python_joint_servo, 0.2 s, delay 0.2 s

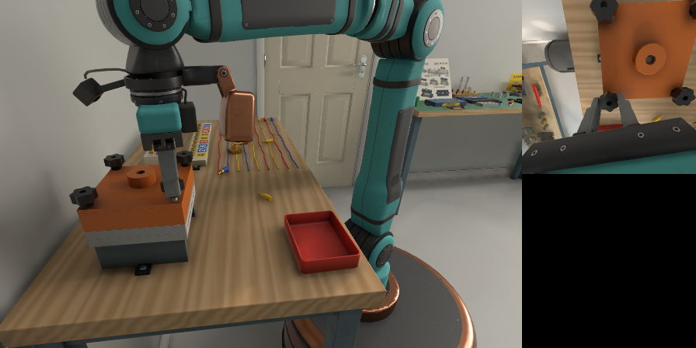R joints -44 -4 97 0 87 -162, 461 386 151, 0 0 -100, 44 -90 0, 30. Camera 273 731 349, 14 -88 -45, -99 -15 -1
arm.servo_j([-0.769, -0.069, 1.685, -0.004, 1.525, -2.824])
arm.gripper.move(0.030)

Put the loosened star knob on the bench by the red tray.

arm.servo_j([-0.769, -0.104, 1.693, -0.003, 1.554, -2.617])
arm.gripper.move(0.000)
